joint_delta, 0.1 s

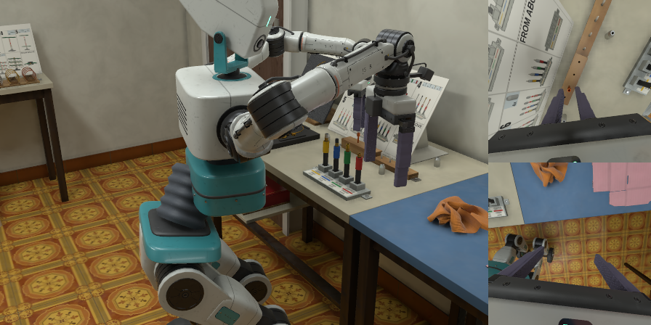R joints 13 118 12 111 126 -102 25, 306 -405 243, 0 0 -100, 0 -100 0, 128. L joints 112 34 -114 72 -69 86 -12, 561 249 96, 0 0 -100, -71 -70 0, 29. Torso joints 194. Base. Camera -241 -1393 718, 22 90 -39, 97 -24 -2

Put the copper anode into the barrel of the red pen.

R499500500500500500500500 L497500499498497497497500 B500500500
